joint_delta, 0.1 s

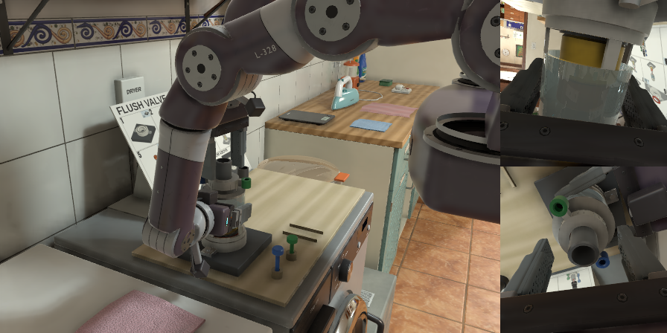R joints -23 45 22 76 -1 37 33, 490 -11 1046, 0 -1 -100, 17 98 -1, 75. L joints 1 86 15 66 -87 -74 13, 491 -16 956, 13 -96 -25, 99 13 0, 85. Torso joints 899. Base. Camera 86 666 1339, 43 -83 -35, -89 -46 2

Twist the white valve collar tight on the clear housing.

R501504498495501505234500 L499504499496499502498490 B500500500
